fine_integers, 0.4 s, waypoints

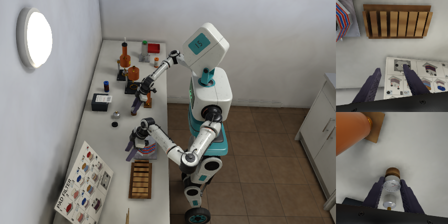R 505 -249 44, 39 10 -91, -24 97 0, 42. L 509 300 203, 41 5 -91, -14 99 0, 60. Base. Camera 416 1392 1553, -7 -73 -68, -100 3 7
50508,-24874,4437,-3251,27087,743,4232,50904,30023,20300,-1847,27149,366,6022,0,0,0

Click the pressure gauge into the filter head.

49510,-21359,10403,-3249,27048,742,3232,50894,30026,20308,-1847,27149,366,6022,2,-10,-5
